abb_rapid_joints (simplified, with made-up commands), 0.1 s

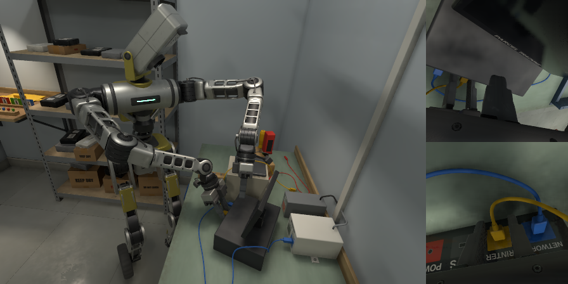R joints 77 -11 -110 65 -122 50 -119, 485 169 31, 41 28 -87, -55 84 1, 30. L joints 105 48 -122 97 -86 44 101, 533 204 144, 33 -25 -91, 73 -54 42, 0. Torso joints 417. Base. Camera 1020 -239 697, -75 47 -47, 51 86 5
T_ROB_R: MoveAbsJ [76.9,-10.8,-110.3,65.3,-122.2,50.1,-119.3], v10, fine, tool0;
T_ROB_R: g_MoveTo 29.7;
T_ROB_L: MoveAbsJ [105.1,47.7,-122.0,96.7,-86.5,44.2,100.7], v10, fine, tool0;
T_ROB_L: g_MoveTo 0.0;
Set_torso [417.2];
Set_base [0.0,0.0,0.0];

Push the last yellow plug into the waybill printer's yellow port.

T_ROB_R: MoveAbsJ [78.6,-9.8,-109.7,68.2,-122.0,51.5,-118.2], v150, fine, tool0;
T_ROB_L: MoveAbsJ [106.9,50.0,-122.4,99.5,-87.1,45.7,101.8], v150, fine, tool0;
Set_base [0.0,-0.1,0.0];
